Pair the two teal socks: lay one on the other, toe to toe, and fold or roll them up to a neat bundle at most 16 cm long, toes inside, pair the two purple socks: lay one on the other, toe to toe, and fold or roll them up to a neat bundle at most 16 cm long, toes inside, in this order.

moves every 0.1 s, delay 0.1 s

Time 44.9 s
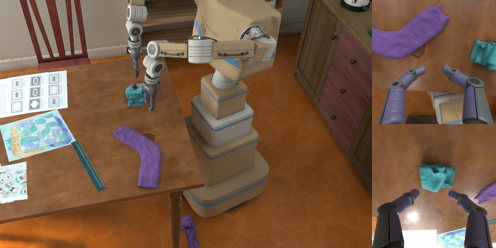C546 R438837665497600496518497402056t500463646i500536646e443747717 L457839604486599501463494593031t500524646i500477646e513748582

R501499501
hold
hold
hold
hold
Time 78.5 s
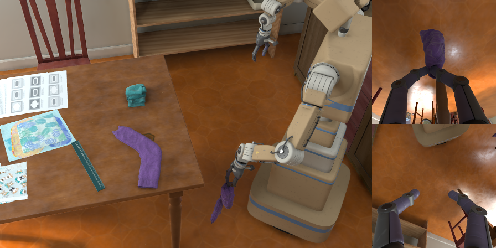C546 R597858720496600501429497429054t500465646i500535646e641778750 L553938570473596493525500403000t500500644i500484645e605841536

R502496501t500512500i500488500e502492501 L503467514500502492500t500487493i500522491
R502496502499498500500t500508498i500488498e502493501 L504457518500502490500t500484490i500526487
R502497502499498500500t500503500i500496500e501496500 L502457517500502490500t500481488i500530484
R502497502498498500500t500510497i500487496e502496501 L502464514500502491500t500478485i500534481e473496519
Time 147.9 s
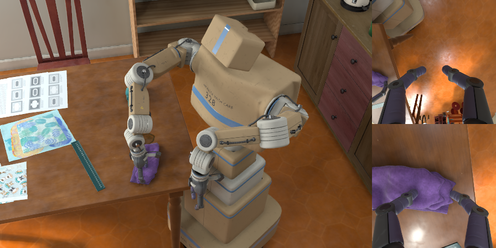C546 R456871533510599506492506401062t500461646i500539646e453778579 L508836474493600497525499403031t500524646i500477647e566747479

hold
hold
Rt500505500i500495500
R500499504
R501499505t500505500i500495500
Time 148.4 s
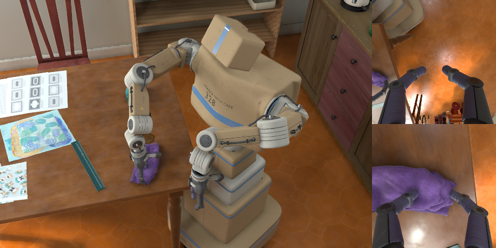C546 R456871533510599505492506401055t500464646i500536646e453778580 L508836474493600497525499403031t500524646i500477647e566747479

R501498505t500505500i500495500
R501498505t500505500i500495500
R501499505t500505500i500495500
R501499505t500505500i500495500
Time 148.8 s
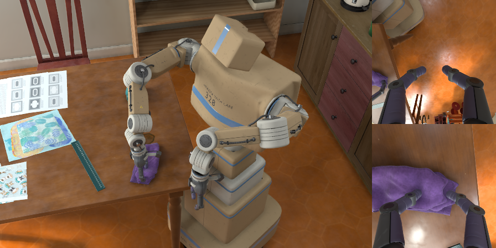C546 R456871534510599505492506400045t500469646i500531646e451778581 L508836474493600497525499403031t500524646i500477647e566747479

R501499505t500505500i500495500
R501498505t500505500i500495500
R501499504t500505500i500495500
R501499504t500505500i500495500
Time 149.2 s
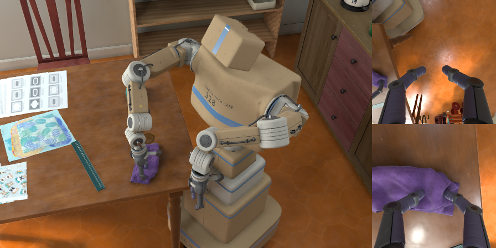C546 R456871536510599505492506400033t500476646i500525646e450778582 L508836474493600497525499403031t500524646i500477647e566747479

R501499505t500505500i500495500
R501499505t500505500i500495500
R501499505t500505500i500495500
R501499505t500505500i500495500
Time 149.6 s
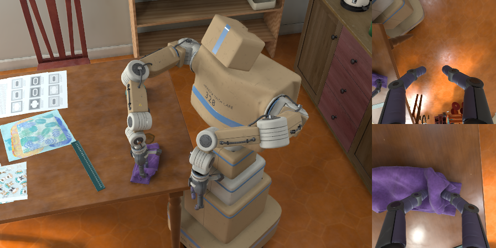C546 R456871537510599505492506401022t500481646i500520647e449777583 L508836474493600497525499403031t500524646i500477647e566747479

R501499505t500505500i500495500
R501499504t500505500i500495500
R501498504t500505500i500495500
R501498505t500505500i500495500
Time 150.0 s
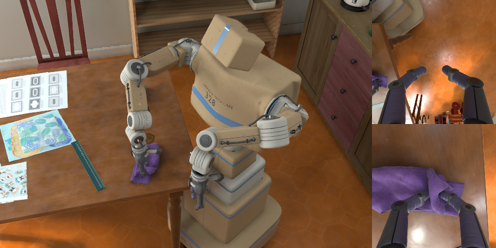C546 R457871538510599505492506400011t500487646i500515647e448777584 L508836474493600497525499403031t500524646i500477647e566747479

R501499505t500506500i500494500
Rt500506500i500494500
Rt500507499i500493499
Rt500504498i500496498
Rt500515492i500477489
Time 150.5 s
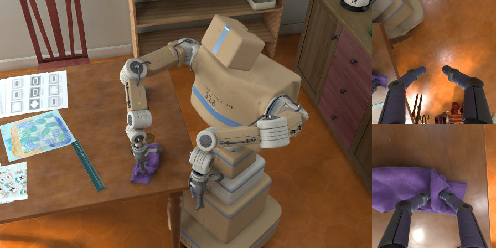C546 R457871539510599505492506401007t500491647i500514648e448777585 L508836474493600497525499403031t500524646i500477647e566747479

Rt500526485i500461477
Rt500533478i500452465
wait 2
R501494504i500454466
R501488506e498490504
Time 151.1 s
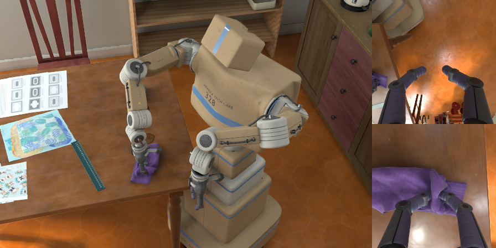C546 R457870540510599505492506401003t500492646i500512647e447777585 L508836474493600497525499403031t500524646i500477647e566747479

R501481509
R501477511
R501478510
R501484507
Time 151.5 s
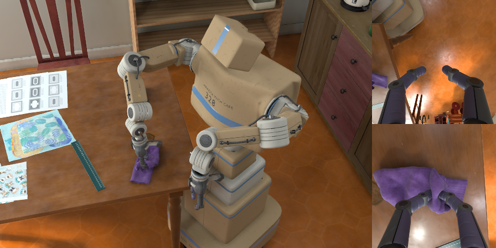C546 R457862543510599505492506400003t500492646i500512647e445770590 L508836474493600497525499403031t500524646i500477647e566747479

R501491504
hold
hold
hold
R501504498
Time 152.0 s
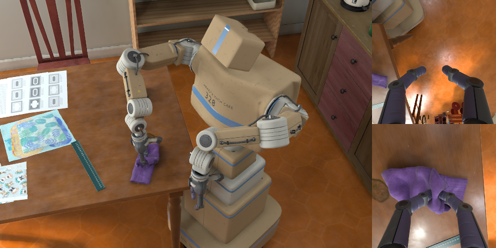C546 R457860544510599505492506400003t500492646i500512647e445769590 L508836474493600497525499403031t500524646i500477647e566747479

R501510494
R501517492
R501520492
R500517494
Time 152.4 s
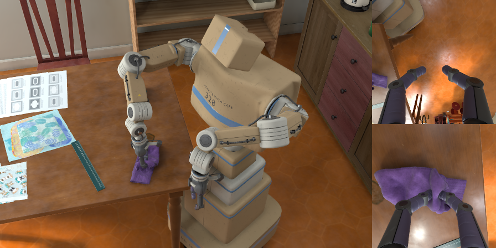C546 R457866541510599506492506401003t500492646i500512647e447774587 L508836474493600497525499403031t500524646i500477647e566747479

R500514497
R500507500
hold
hold
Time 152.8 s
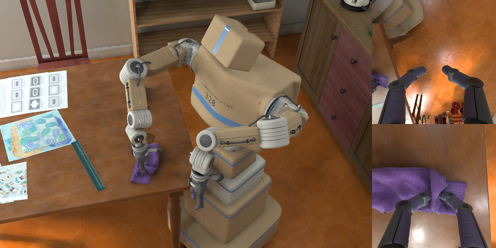C546 R457871539510599505492506401003t500492646i500512647e448777585 L508836474493600497525499403031t500524646i500477647e566747479

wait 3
R501499500t500528482i500458471
R501499499t500506494i500482489
R501499498t500478500i500515499
R500499498t500470500i500527500
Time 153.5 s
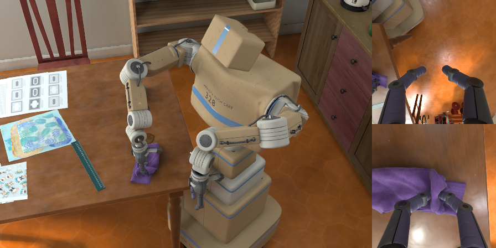C546 R457871539510599505492506401008t500487645i500511645e448777584 L508836474493600497525499403031t500524646i500477647e566747479

R500499498t500468500i500533501
R500499498t500484500i500520500
R500499498t500496500i500507500
R501499498
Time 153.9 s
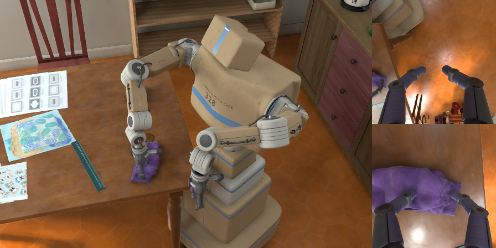C546 R457871537510599505492506401065t500459646i500540646e449777583 L508836474493600497525499403031t500524646i500477647e566747479

R501499498i500499500
R500498498t500501500
R500498498i500499500
R501499498
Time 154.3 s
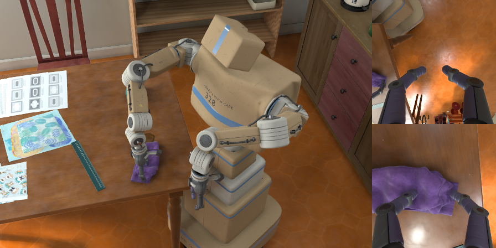C546 R456871536510599505492506401063t500460646i500540646e450777582 L508836474493600497525499403031t500524646i500477647e566747479

R501499498
R500499498
R500499498
R500499498
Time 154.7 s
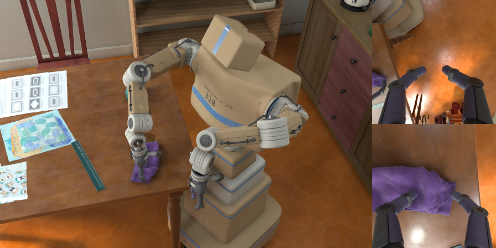C546 R456871534510599505492506401062t500460646i500539647e452778581 L508836474493600497525499403031t500524646i500477647e566747479

R500498499
R500498499
R501499498
R501499498
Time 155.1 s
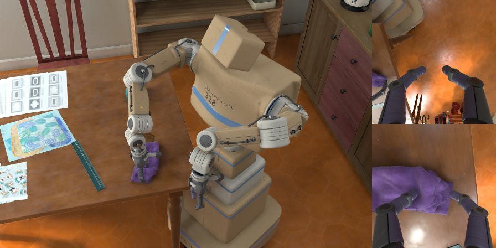C546 R456871533510599505492506401062t500460646i500539647e453778580 L508836474493600497525499403031t500524646i500477647e566747479

R500499498
R500498499
R500499500
R501499501
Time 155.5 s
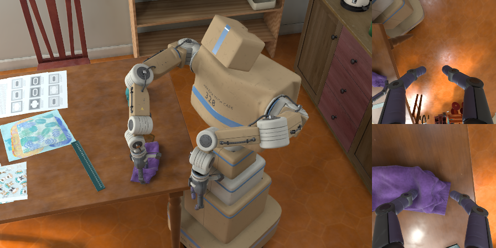C546 R456871532510599505492506401062t500460646i500539647e454778579 L508836474493600497525499403031t500524646i500477647e566747479

hold
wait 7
R502497504500500501500
R504495505500500503500
R504494506499500505500
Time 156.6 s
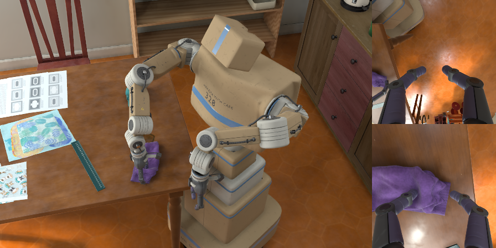C546 R457871532509599505492506401062t500460646i500539647e453778579 L508836474493600497525499403031t500524646i500477647e566747479

R504495506499500505500
R502496504
hold
hold
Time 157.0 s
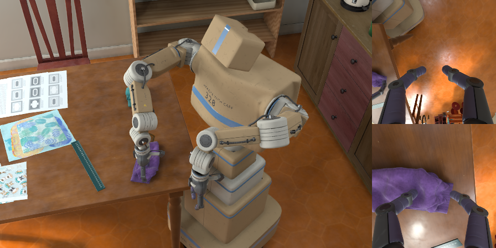C546 R457869534504600504492505400062t500460646i500539647e452776581 L508836474493600497525499403031t500524646i500477647e566747479

hold
R501499503t500505500i500495500
R501499504
R501499505t500505500i500495500
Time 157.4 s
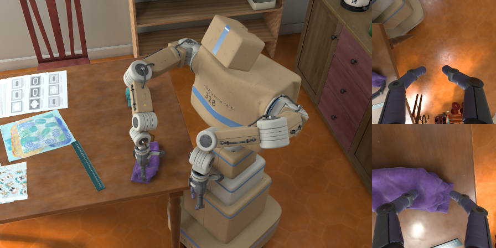C546 R458869534504600505492505400056t500464646i500536647e452776581 L508836474493600497525499403031t500524646i500477647e566747479

R501499505t500505500i500495500
R501499505t500505500i500495500
R501499505t500505500i500495500
R501498505t500505500i500495500
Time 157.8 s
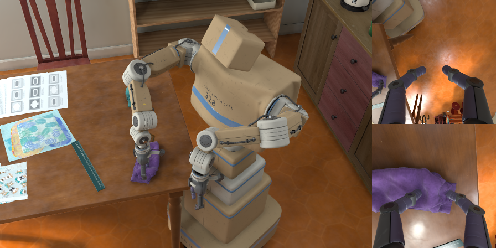C546 R458869536504600504492505400045t500469646i500531647e451776582 L508836474493600497525499403031t500524646i500477647e566747479

R501498504t500505500i500495500
R501499504t500505500i500495500e500498500
R501499505t500505500i500495500e499497501
R501499505t500505500i500495500
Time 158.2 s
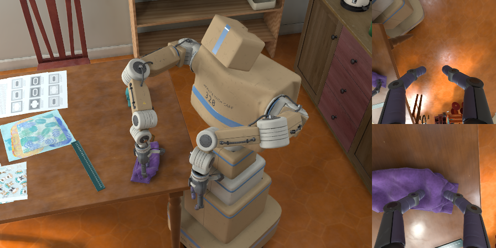C546 R458869537504600504492505400032t500476646i500525647e450775583 L508836474493600497525499403031t500524646i500477647e566747479

R500499505t500505500i500495500
R500499505t500505500i500495500
R501498505t500505500i500495500
R501498505t500505500i500495500
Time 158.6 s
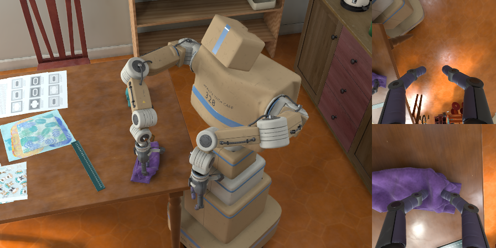C546 R458869539504600504492505400020t500482646i500519647e449775584 L508836474493600497525499403031t500524646i500477647e566747479

R501499505t500505500i500495500
R501499505t500505500i500495500
R501499504t500505500i500495500
R501498504t500505500i500495500
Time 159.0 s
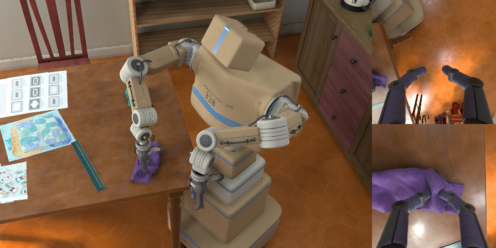C546 R458869540504600504492505400009t500488646i500514647e448774585 L508836474493600497525499403031t500524646i500477647e566747479

R501499504t500505500i500494500
Rt500506500i500494500
R501499502t500506499i500492499
Rt500507499i500496498
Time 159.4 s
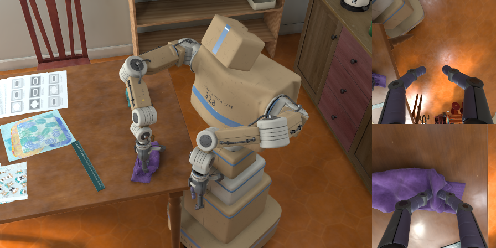C546 R458869541504600504492505400005t500491647i500513649e448774586 L508836474493600497525499403031t500524646i500477647e566747479

Rt500510496i500485494
Rt500521488i500467482
Rt500531479i500454467
Rt500533477i500451463
hold
Ri500452464
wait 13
R500491503
